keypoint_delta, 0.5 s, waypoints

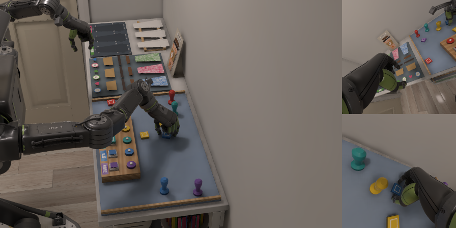R 0 1221 1419, 1 100 0, 98 -1 -20, 27, tips 14 18 124, 15 76 125, 6 43 74, -10 40 66, -22 39 60. L -344 1017 1705, 0 100 -1, -95 0 -30, 26, tips 15 -18 125, 15 -76 126, 6 -43 74, -10 -40 66, -22 -39 59. Base. Camera 2046, 1 62 78, 100 -1 0

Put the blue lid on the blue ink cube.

R500500500526500495475501505t501513499i501484498m500500499r500500499l501500499 L500500500496500498504500501t500501500i500500500m500500500r500500500l500500500 B500500500
